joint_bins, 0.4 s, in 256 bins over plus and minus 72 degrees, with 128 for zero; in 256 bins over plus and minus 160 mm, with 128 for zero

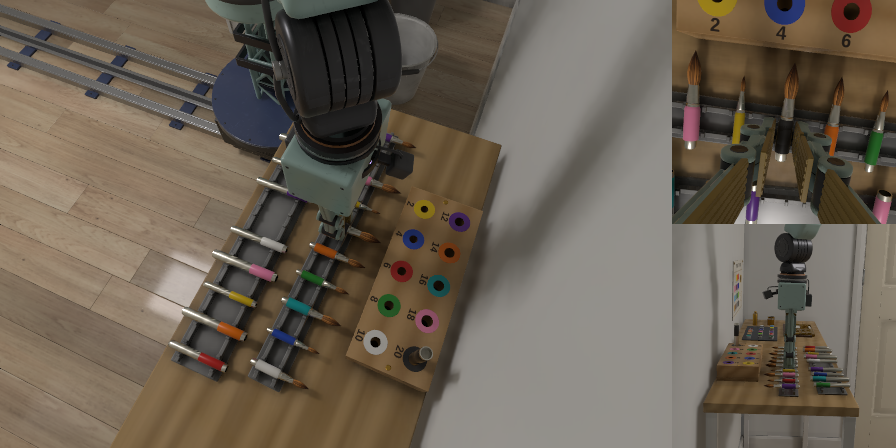R joints -39 50 101 0 28 132, 643 500 842, 0 0 -100, 100 -4 0, 21. Torso joints 164. Camera 882 596 1427, -36 -15 -92, -37 93 -1

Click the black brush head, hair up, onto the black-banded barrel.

128 128 128 128 128 128 15 128
